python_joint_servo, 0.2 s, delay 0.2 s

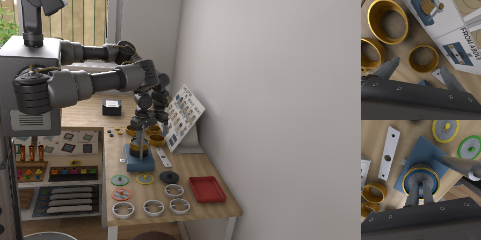R joints 96 -19 -119 74 -62 14 54, 479 97 877, 0 0 -100, -76 -65 0, 12. L joints 92 22 -124 70 -59 13 -9, 613 272 836, 0 0 -100, 51 -86 0, 105. Torso joints 750. Base. Camera 162 -1164 1556, 35 85 -39, 94 -32 13
right.servo_j([1.680, -0.326, -2.071, 1.286, -1.076, 0.246, 0.944])
right.gripper.move(0.012)
left.servo_j([1.606, 0.389, -2.168, 1.223, -1.023, 0.220, -0.152])
left.gripper.move(0.105)
torso.move(0.750)
base.move(0.000, 0.000, 0.000)

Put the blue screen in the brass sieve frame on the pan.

right.servo_j([1.657, -0.330, -2.085, 1.270, -1.067, 0.234, 0.936])
right.gripper.move(0.000)
